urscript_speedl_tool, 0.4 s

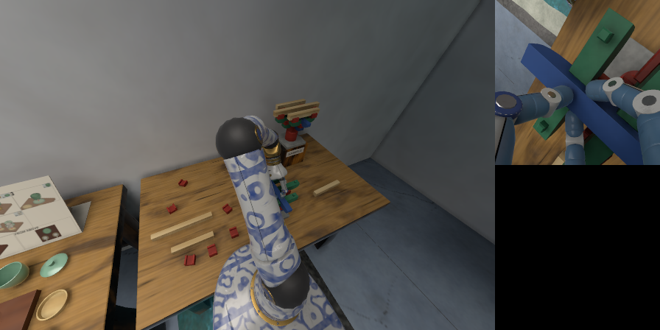R 142 600 417, 22 86 -46, -36 51 78, 18, tips 0 -13 144, 17 7 146, -18 7 146. Base. Head -24 45. Camera 802, 0 70 71, 100 0 0

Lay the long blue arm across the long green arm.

speedl(in_tool([-0.001, 0.010, 0.020, 0.01, 0.01, 0.00]), a=5)
rq_move(249)
set_thumb([0.000, 0.000, 0.000])
set_index([-0.001, -0.001, 0.002])
set_middle([0.000, 0.000, 0.000])
set_base([0.000, 0.000, 0.000])
set_head([0.00, 0.00])
